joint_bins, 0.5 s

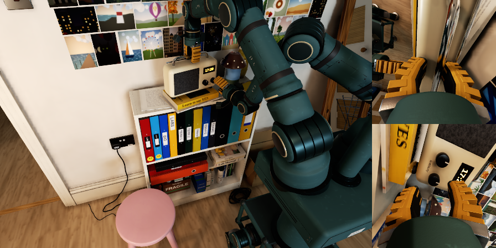R joints -63 74 -32 111 -144 69 66, 580 149 960, 98 20 0, -10 49 87, 46. L joints -6 41 -15 65 -11 73 100, 658 263 1077, 0 0 -100, 98 20 0, 27. Torso joints 96. Camera -241 579 1459, 74 -24 -63, -31 -95 0

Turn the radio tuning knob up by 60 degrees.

128 128 128 128 128 128 128 132 128 128 128 128 128 128 128 79 128
